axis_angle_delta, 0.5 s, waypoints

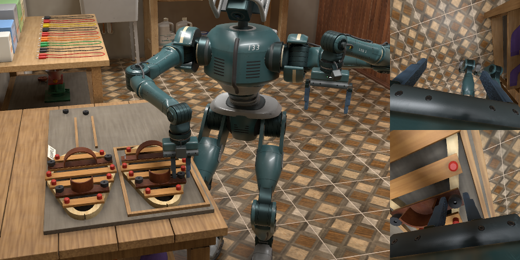R 555 -82 62, -1 2 -100, -37 93 2, 33. L 380 342 274, 0 0 -100, 0 -100 0, 110. Base. Camera 1920 356 855, -88 -25 -41, -28 96 0

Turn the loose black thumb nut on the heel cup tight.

right position: 0.0 0.1 0.1; rotation: -0.02 -0.03 1.00 12.8; gripper: 0.0
left position: 0.0 0.0 0.0
base: 0.0 0.0 0.0
